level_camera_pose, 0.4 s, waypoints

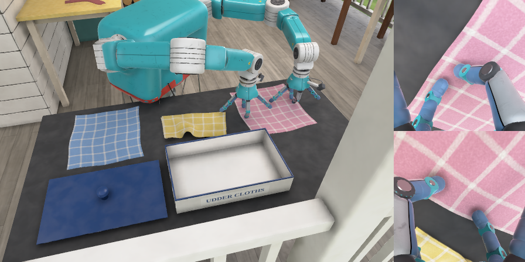R 168 706 862, 1 100 -1, 3 -1 -100, 46, tips 0 -29 123, 96 0 109, 0 31 123, -91 0 113. L 369 707 914, 1 100 0, 3 0 -100, 16, tips 0 1 119, 96 0 109, 0 -28 122, -92 0 112. Base. Camera 719, -2 69 73, 100 3 0
R542676465501600499503499400046t500500500i500500500m500500500r500500500 L592677479501600500503500400016t500500500i500500500m500500500r500500500 B500500500

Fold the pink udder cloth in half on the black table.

R542677466501600499503499400032t500522499i501500500m500505501r495500496 L593677479500600500503500400019m500497501r497500497
